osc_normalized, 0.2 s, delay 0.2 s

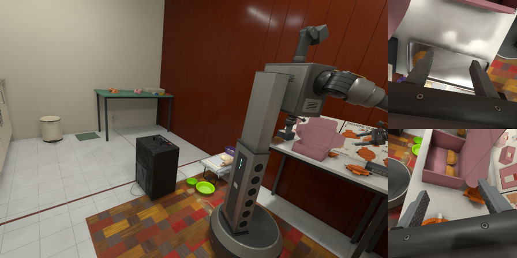R 555 -160 219, -24 80 -55, 69 54 48, 80. L 383 227 120, 9 4 -99, -90 -42 -10, 59. Base. Camera -814 -879 514, 29 90 -31, 96 -26 12

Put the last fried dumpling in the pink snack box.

[0.000, 0.000, 0.000, 0.000, 0.000, 0.000, -0.45, 0.123, 0.207, -0.073, -0.011, 0.039, 0.011, -0.08, 0.000, 0.000, 0.000]
